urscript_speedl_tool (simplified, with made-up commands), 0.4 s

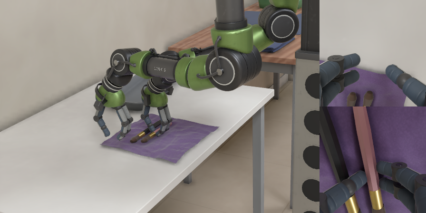R -58 699 1574, 0 100 0, 80 0 -61, 11, tips 0 -15 145, 12 12 146, -12 14 146. L -179 635 1432, 0 100 0, -90 0 44, 32, tips 0 25 146, 12 -24 146, -12 -24 146. Base. Camera 718, -3 37 93, 100 7 0

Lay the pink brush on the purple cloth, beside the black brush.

right: speedl(in_tool([0.005, -0.004, -0.035, 0.00, 0.00, 0.00]), a=5)
right: rq_move(222)
right: set_thumb([0.000, -0.027, 0.007])
right: set_index([0.000, 0.027, 0.007])
right: set_middle([0.000, 0.026, 0.007])
left: speedl(in_tool([-0.024, 0.020, 0.013, 0.00, 0.00, 0.01]), a=5)
left: rq_move(190)
left: set_thumb([0.000, 0.000, 0.000])
left: set_index([0.000, 0.000, 0.000])
left: set_middle([0.000, 0.000, 0.000])
set_base([0.000, 0.000, 0.000])
